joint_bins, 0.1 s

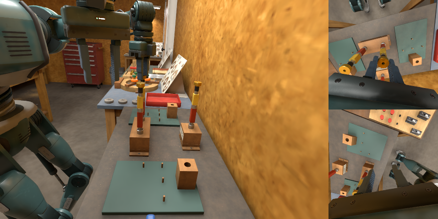R joints 139 49 -125 111 -60 84 110, 402 -229 1117, 0 1 -100, -86 -51 -1, 46. L joints 101 19 -90 87 -80 94 -138, 472 42 1061, 0 0 -100, 45 89 0, 27. Torso joints 413. Base. Camera 507 -587 1203, 8 91 -40, 100 -6 7

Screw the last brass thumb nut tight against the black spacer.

128 128 128 128 128 128 128 106 126 128 130 128 126 129 93 50 128 128 128 128
